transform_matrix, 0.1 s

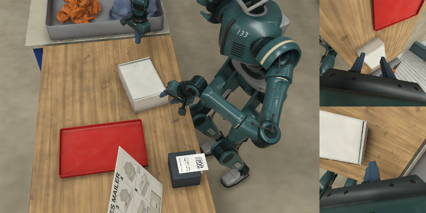R 411 -332 956, 11 0 -99, 31 -95 3, 0. L 467 84 988, 24 -58 -78, 65 -50 57, 45. Base. Camera 947 946 2112, -29 -57 -77, -89 45 0
right matrix: 0.945 0.308 0.110 0.411 0.310 -0.951 0.000 -0.332 0.104 0.034 -0.994 0.956; gripper: 0.000
left matrix: 0.723 0.646 0.244 0.467 0.643 -0.502 -0.578 0.084 -0.251 0.575 -0.779 0.988; gripper: 0.045
base: 0.000 0.000 0.000

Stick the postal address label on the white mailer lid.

right matrix: 0.947 0.310 0.091 0.406 0.311 -0.950 -0.007 -0.370 0.085 0.035 -0.996 0.959
left matrix: 0.621 0.747 0.238 0.471 0.768 -0.519 -0.376 0.110 -0.158 0.416 -0.895 0.995
